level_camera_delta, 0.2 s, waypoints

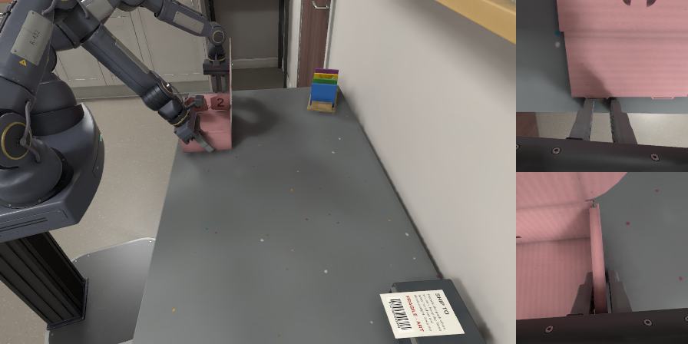R -174 608 820, 54 84 5, 7 2 -100, 16. L -177 614 1212, -3 100 0, -100 -3 0, 20. Base. Camera 629, -2 66 75, 100 3 0

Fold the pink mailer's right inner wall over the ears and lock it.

R503522495499501493498 L501500500500500500500 B500500500
